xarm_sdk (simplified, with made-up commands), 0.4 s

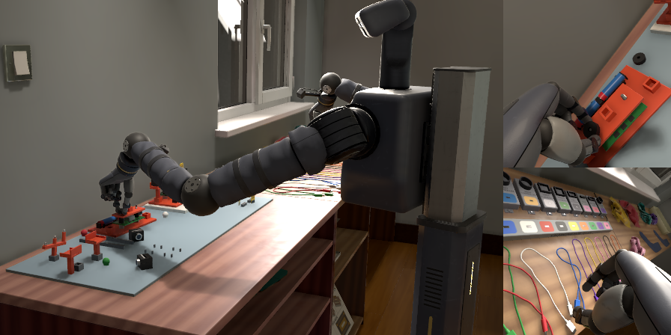R 572 -498 211, -4 -8 -100, 81 -59 1, 13, tips 15 27 124, 15 66 126, 7 44 74, -10 40 66, -22 39 60. L 726 278 72, -1 1 -100, -100 9 1, 6, tips 16 -32 124, 15 -64 125, 7 -43 71, -10 -40 63, -21 -40 56. Base. Camera -587 1343 551, 61 -77 -21, -78 -62 2
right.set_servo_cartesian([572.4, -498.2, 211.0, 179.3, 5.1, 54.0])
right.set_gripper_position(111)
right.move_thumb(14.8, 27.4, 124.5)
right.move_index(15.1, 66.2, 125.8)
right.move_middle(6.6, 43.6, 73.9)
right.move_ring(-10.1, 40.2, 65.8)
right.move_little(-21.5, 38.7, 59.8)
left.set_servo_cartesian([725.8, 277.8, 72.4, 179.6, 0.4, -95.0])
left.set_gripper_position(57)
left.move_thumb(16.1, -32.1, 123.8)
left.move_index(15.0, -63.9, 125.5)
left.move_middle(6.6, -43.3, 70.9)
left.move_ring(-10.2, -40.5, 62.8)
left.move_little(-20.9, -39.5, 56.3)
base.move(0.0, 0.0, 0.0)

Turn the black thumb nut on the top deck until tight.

right.set_servo_cartesian([572.4, -498.2, 210.9, 179.3, 5.1, 54.0])
right.set_gripper_position(106)
right.move_thumb(14.7, 27.2, 124.4)
right.move_index(15.1, 66.4, 125.8)
right.move_middle(6.5, 43.5, 73.8)
right.move_ring(-10.2, 40.3, 65.8)
right.move_little(-21.3, 38.6, 59.8)
left.set_servo_cartesian([727.8, 279.0, 73.2, 180.1, -0.1, -126.2])
left.set_gripper_position(0)
left.move_thumb(16.3, -48.3, 118.1)
left.move_index(18.3, -44.5, 118.7)
left.move_middle(6.7, -43.4, 66.8)
left.move_ring(-10.0, -40.4, 58.7)
left.move_little(-20.7, -39.4, 53.4)
base.move(-0.1, 0.0, 0.0)
